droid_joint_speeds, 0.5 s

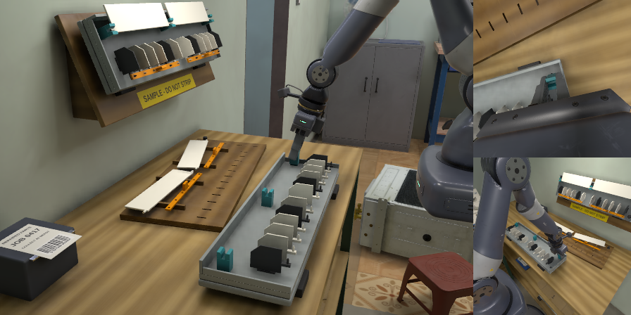R joints 1 38 108 0 18 -1, 479 -5 76, 26 0 -97, 0 -100 0, 17. Torso joints 530. Base. Camera 265 1096 467, 30 -89 -34, -94 -33 2

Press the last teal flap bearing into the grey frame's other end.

[0.00, 0.07, -0.01, 0.00, -0.06, 0.00, 1.00, 0.000, 0.000, 0.000, 0.000]
